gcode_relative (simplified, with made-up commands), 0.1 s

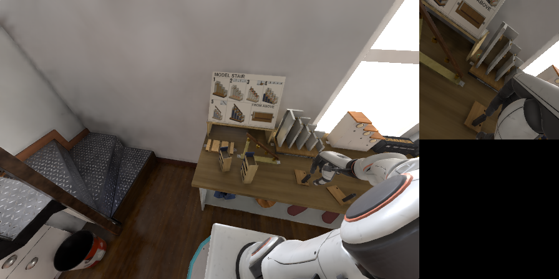R 437 -253 134, -1 0 -100, 100 -8 -1, 21, tips 21 36 176, 22 95 178, 9 62 106, -14 57 94, -30 55 85. Base. Camera 20 170 719, 69 13 -71, 18 -98 0

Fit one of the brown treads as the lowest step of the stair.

G91 G1 X8.4 Y-3.1 Z-4.0
